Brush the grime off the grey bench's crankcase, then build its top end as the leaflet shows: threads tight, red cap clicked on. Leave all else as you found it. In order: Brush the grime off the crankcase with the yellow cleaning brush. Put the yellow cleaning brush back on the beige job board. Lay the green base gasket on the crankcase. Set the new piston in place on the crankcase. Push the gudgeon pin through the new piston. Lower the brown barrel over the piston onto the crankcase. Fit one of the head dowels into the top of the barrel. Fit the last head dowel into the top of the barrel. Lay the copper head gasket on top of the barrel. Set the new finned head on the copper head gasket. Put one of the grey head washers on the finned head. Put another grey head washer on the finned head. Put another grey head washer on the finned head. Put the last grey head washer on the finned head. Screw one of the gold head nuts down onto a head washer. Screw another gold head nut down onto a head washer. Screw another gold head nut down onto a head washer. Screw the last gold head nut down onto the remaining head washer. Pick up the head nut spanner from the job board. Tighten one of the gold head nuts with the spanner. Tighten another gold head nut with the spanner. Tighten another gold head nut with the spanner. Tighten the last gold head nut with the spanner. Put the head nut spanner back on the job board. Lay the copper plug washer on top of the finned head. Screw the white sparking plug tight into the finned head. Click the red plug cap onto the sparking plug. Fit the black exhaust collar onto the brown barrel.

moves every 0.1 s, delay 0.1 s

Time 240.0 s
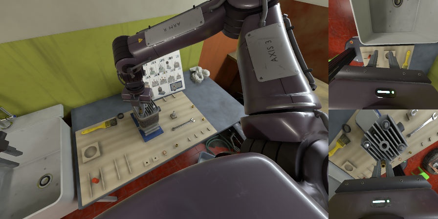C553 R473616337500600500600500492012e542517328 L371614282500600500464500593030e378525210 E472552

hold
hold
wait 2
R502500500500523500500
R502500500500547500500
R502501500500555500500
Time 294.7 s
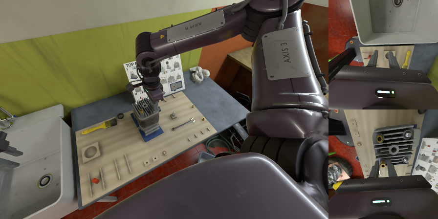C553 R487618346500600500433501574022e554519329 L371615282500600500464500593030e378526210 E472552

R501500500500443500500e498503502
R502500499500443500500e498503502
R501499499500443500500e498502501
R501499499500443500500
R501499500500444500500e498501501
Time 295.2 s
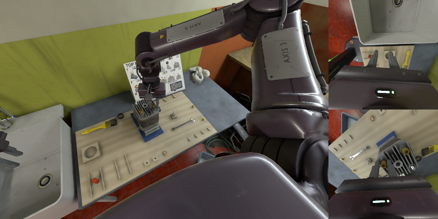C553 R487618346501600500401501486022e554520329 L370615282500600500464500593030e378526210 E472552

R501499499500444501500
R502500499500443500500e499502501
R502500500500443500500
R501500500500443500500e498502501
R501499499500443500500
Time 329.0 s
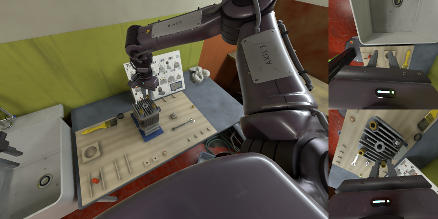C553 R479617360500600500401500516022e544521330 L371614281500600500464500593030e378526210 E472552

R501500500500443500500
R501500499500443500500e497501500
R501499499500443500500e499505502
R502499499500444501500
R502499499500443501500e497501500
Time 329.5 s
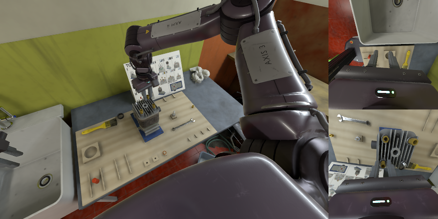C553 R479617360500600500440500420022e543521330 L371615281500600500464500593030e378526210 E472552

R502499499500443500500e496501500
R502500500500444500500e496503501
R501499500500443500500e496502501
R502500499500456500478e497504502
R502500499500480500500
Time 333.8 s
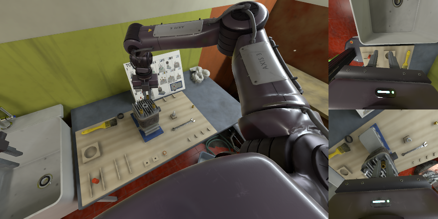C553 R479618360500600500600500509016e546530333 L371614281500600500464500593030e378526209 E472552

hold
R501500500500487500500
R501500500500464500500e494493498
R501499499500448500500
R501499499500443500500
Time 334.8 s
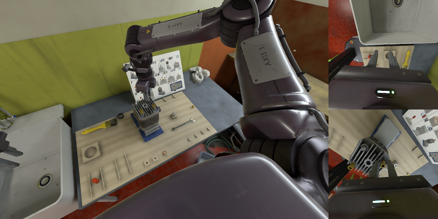C553 R479618360500600500502500600022e544522330 L371615281500600500464500593030e378526210 E472552

R502500499500443500500e497502500
R502499499500443500500
R502499500500444500500e497502501
R501499500500444500500e497504502
R502500499500443500500
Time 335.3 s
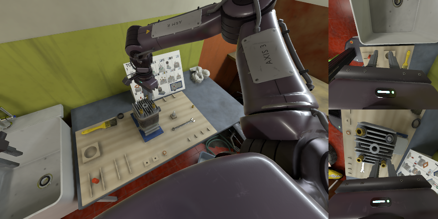C553 R479617360500600500412500548022e543522330 L371615282500600500464500593030e378526210 E472552

R501500499500443500500e497501500
R501499499500443500500e498505502
R502500499500444500500
R502499499500444501500e497501500
R501499499500443500500e497503501
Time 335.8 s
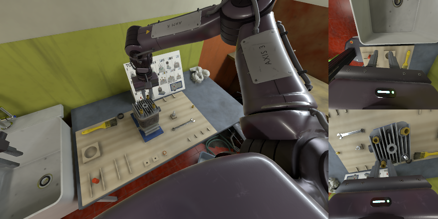C553 R479618360500600500417500445022e543521330 L371615281500600500464500593030e378526210 E472552

R502500500500443500500e496503501
R501499500500443500500e496500500
R502499499500443500500e496501500
R502499499500443500500e497501500
R502500499500444500500e496500500
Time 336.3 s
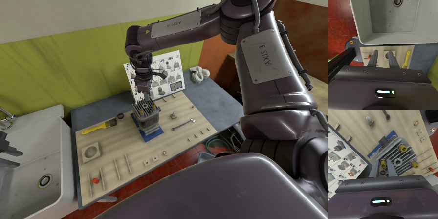C553 R479617360501600500511500401022e543521330 L371615281500600500464500593030e378526210 E472552

R501499499500456500478
R501499499500479500500
hold
hold
R502500499
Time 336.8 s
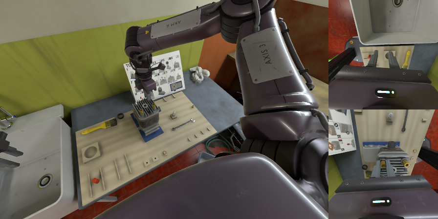C553 R479618360501600500558500419012e543520329 L371615281500600500464500593030e378526210 E472552

hold
R502500499499513500500
R502500499499536500500
R502500499500552500500
R502500499500556500500
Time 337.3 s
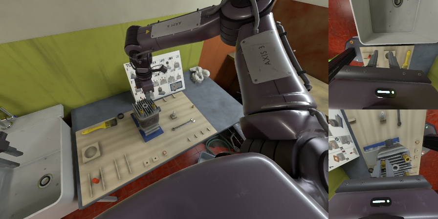C553 R479618360501600500525500403012e543522330 L371615281500600500464500593030e378526210 E472552

R502500499500557501500
R502500499500557500500
R502500499500557500500e498504501
R502500499500557500500e497501500
R502500499500557500500e497500500
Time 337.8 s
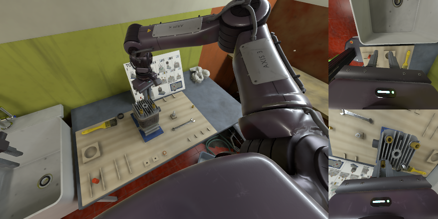C553 R479618360500600500426500433012e545528332 L371615281500600500464500593030e378526210 E472552

R502500499500556500500e498501500
R502500499500556500500e497500500
R502500499500557500500e497500500
R502500499500557500500e497500500
R502500499500557500500e497502500
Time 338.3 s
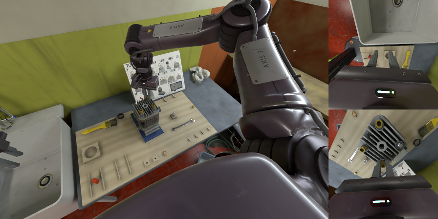C553 R479618360500600500406500535012e546527332 L371615281500600500464500593030e378526210 E472552

R502500499500557500500e496501500
R502500499500557500500e496502501
R502500499500557500500e496502501
R502500499500557500500e496501500
R502500499500557500500e495501500
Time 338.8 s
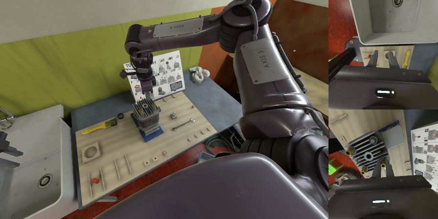C553 R479618360499600500499500600012e546527332 L371615281500600500464500593030e378526210 E472552

R502500499500557500500e495503501
R502500499500557500500e495503501
R502500499500557500500e495503501
R502500499500557500500e495501500
R502500499500557500500
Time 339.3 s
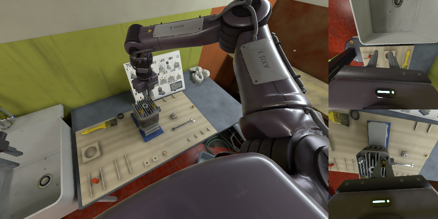C553 R479618360500600500583500556012e546528332 L371615281500600500464500593030e378526210 E472552

R502500499500543500500
R502500499500520500500
hold
hold
R502500499500500500510
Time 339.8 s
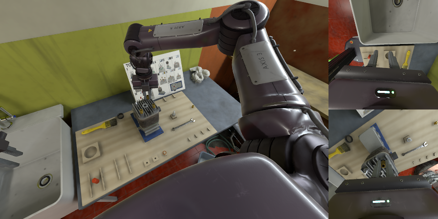C553 R479618360500600501600500509012e546530333 L371614281500600500464500593030e378526210 E472552

hold
hold
hold
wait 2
R501499500500496500500
R501499500500476500500e494493498
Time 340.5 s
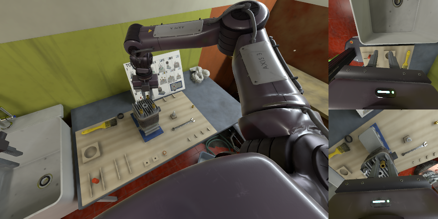C553 R479618360500600500599500510022e546530333 L371614281500600500464500593030e378526210 E472552

R501499499500454500500
R501499499500445500500
R502500499500444500500e493490496
R501499499500443500500
R501499500500443500500
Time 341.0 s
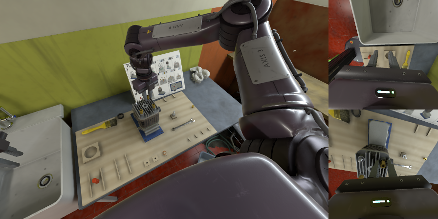C553 R479618360500600500563500578022e545525331 L371615281500600500464500593030e378526210 E472552

R502499499500444500500
R502499499500443500500e496498499
R501500499500443500500e497503501
R501500500500444500500e497503501
R501499500500443500500
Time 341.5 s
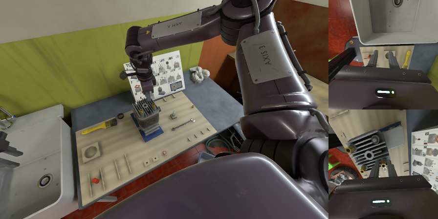C553 R479618360500600500460500592022e544522330 L371615282500600500464500593030e378526210 E472552

R502499499500443500500e497501500
R502499499500443500500
R502500499500444500500e497502501
R501499499500444500500e498503501
R502500500500443500500e497501500
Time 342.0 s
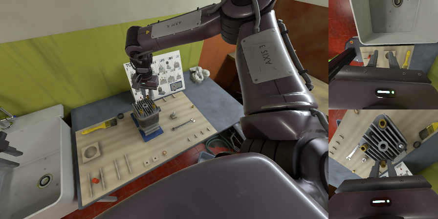C553 R479618359500600500400500496022e543522330 L371615282500600500464500593030e378526210 E472552

R502500500500443500500e497502501
R501499499500443500500e497502501
R501499499500443500500e497501500
R501499499500443500500e497503501
R502500499499443500500
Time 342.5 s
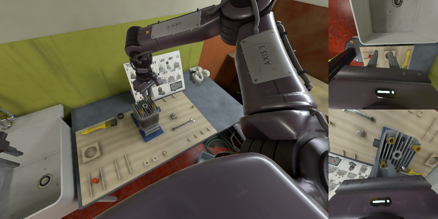C553 R479618360500600500458500409022e543522330 L371615281500600500464500593030e378526210 E472552

R502500500499444500500e497502500
R501499500500444501500
R502499499500447500478e498502501
R502499499500467500500
R502500499500489500500
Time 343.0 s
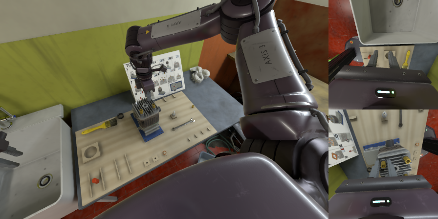C553 R479618360501600500554500416022e543522330 L371615282500600500464500593030e378526210 E472552

hold
hold
hold
R502499499500504500500
R502500499500524500500
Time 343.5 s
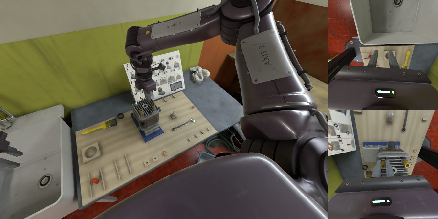C553 R479618360500600500557500418012e543522330 L371615281500600500464500593030e378526210 E472552

R501500499500546500500
R501500499500555500500
R501500499500556500500
R501500499500557500500e499507502
R501500499500557500500e498504501
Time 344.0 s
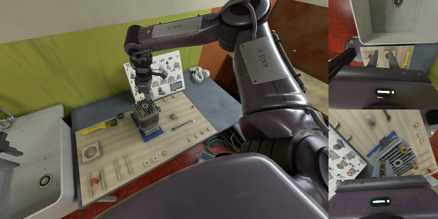C553 R479618360500600500471500404012e545528332 L371615281500600500464500593030e378526210 E472552

R501500500500556500500e498501500
R501500500500556500500e497501500
R502500500500557500500e497500500
R502500500500557500500e498501500
R502500500500557500500e497500500
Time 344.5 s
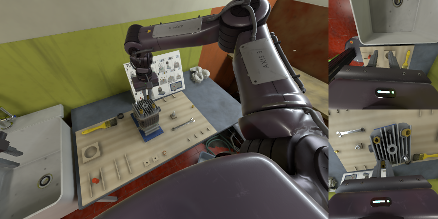C553 R479618360500600500402500481012e545528333 L371615282500600500464500593030e378526210 E472552

R502500500500557500500
R502500500500557500500e497501500
R502500500500557500500
R502500500500556500500e496500500
R502500500500556500500e496499500
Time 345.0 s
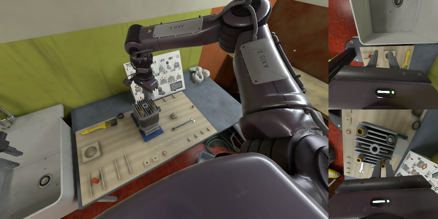C553 R479618360500600500430500571012e546528333 L371615282500600500464500593030e378526210 E472552

R502500500500557500500e495500500
R502500500500557500500e496501500
R502500499500557500500e495498499
R502500499500557500500
R502500499500556500500e496501500
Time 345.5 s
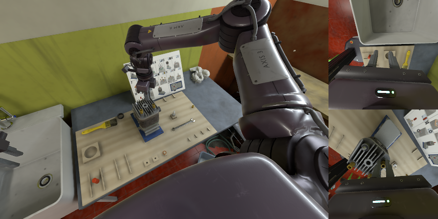C553 R479618360500600500541500591012e546528333 L371615282500600500464500593030e378526210 E472552

R502500499500556500500
R502500499500557500500e497509503
R502500499500553500500
R502499499500532500500
R502499499500511500500
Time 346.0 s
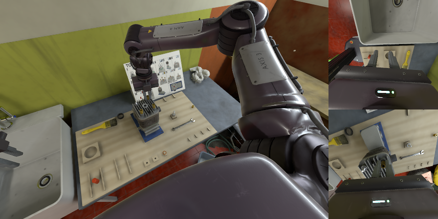C553 R479618360500600500598500519012e546531333 L371615281500600500464500593030e378526210 E472552

hold
hold
R502499499500500500510
hold
hold
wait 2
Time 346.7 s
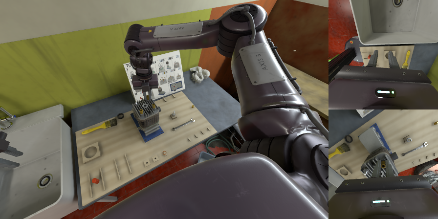C553 R479618360500600500600500509020e546531333 L371615281500600500464500593030e378526210 E472552

hold
R501500499500496500500
R501500499500475500500e494494498
R501500499500454500500
R501499499500445500500
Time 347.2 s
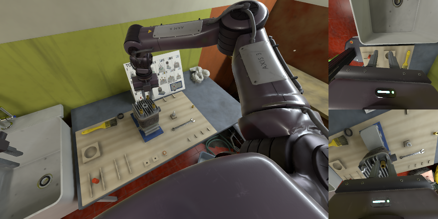C553 R479618360500600500589500545022e546529333 L371615281500600500464500593030e378526210 E472552

R502499499500443500500e494489496
R502499500500444500500
R501499500500444500500
R501500499500443500500e492489495
R502500499500443500500e494494497
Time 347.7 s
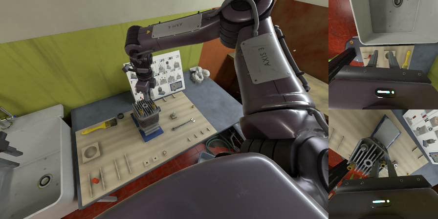C553 R479618360500600500502500600022e544522330 L371615281500600500464500593030e378526210 E472552

R502499499500443500500
R502499499500444500500e497502501
R501499500500443500500e498505502
R501500500500443500500
R501500499500444500500e497502501
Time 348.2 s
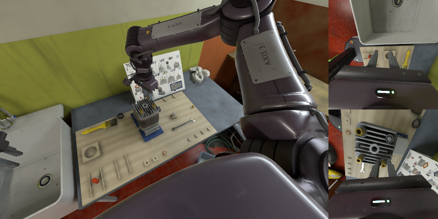C553 R479618360500600500418500557022e543522330 L371615281500600500464500593030e378526210 E472552

R502499499500444500500
R502499499500443500500e497501500
R501499499500443500500e498504501
R502500499500443500500
R502500500500443501500e497500500
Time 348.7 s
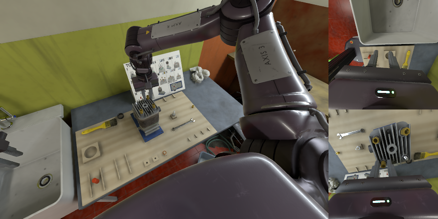C553 R479618360500600500411500454022e543522330 L371615281500600500464500593030e378526210 E472552

R502499499500443500500e497502501
R501499499500444500500e496503501
R501499500500444500500e497504501
R502500500500443500500
R502500499500443500500e497500500
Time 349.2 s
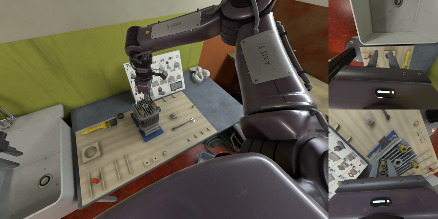C553 R479618360500600500500500400022e543522330 L371615281500600500464500593030e378526210 E472552

R502499499500447500478
R502499499499467500500
R501499499
R501500500500499500500
hold
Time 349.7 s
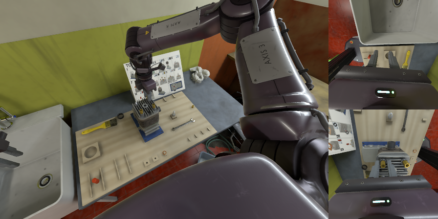C553 R479618360501600500558499419022e542520329 L371615281500600500464500593030e378526210 E472552

hold
R502499499
hold
R502499499500504500500
R502499499500525500500
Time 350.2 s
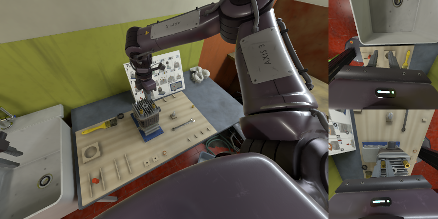C553 R479618360501600500556499417012e542521329 L371615281500600500464500593030e378526210 E472552

R502499499500547500500
R501499499500556500500
R501499499500557500500
R501499499501558500500
R501499499501558500500e499506502
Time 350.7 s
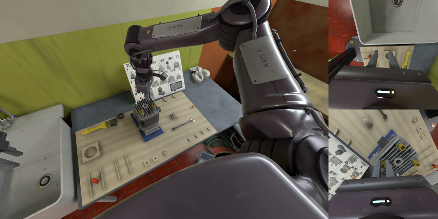C553 R479618359500600500460500409012e545528332 L371615281500600500464500593030e378526210 E472552

R502499499500558500500
R502499500500558500500e497500500
R502499500500558500500e496498499
R502499500500557500500e496498499
R502499500500558500500
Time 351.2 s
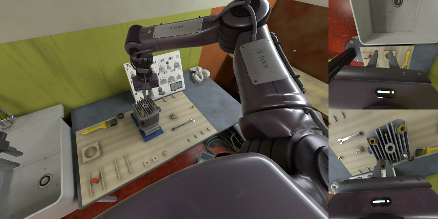C553 R479618360500600500401500485012e546528333 L371615281500600500464500593030e378526210 E472552

R502499500500558500500e496500500
R502499500500558500500
R502499500500558500500e496500500
R502499500500558500500e495497499
R502499500500558500500e495500500
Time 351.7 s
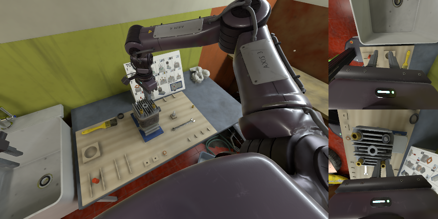C553 R479618360499600500442500582012e546528333 L371615282500600500464500593030e378526210 E472552

R502499500500558500500e496501500
R502499499500558500500e495501500
R502499499500558500500e496501500
R502499499500555500500e496501500
R502499499500535500500
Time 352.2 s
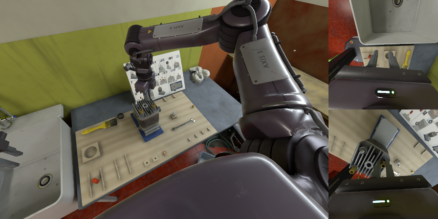C553 R479618359500600500545500589013e546528332 L371614281500600500464500593030e378526210 E472552

R502499499500513500500
hold
hold
R501499500500501500510
hold
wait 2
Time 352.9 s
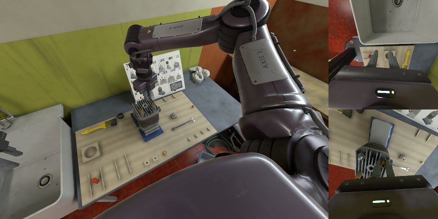C553 R479618360500600500563500578014e545528333 L371614282500600500464500593030e378526210 E472552

hold
R502500499
R502499499
R502493499
R501486499500499500503
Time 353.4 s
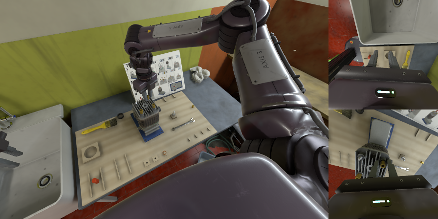C553 R479617360500600500563500577024e545528332 L371614281500600500464500593030e378526210 E472552

R501479498500494500500e497484494
R501476498500486500500e496477491
R502483499500472500500e495481492
R502492499500460500500e494488494
R502497500500455500500e495494497
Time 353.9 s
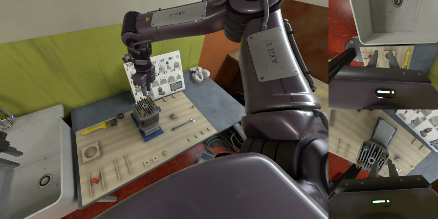C553 R479608360500600500535500594027e545520329 L371615282500600500464500593030e378526210 E472552

R501497500500454500500
R501497500500453500500
R502497499500453500500
R502497498500453500500
R502497499500453500500e497500499
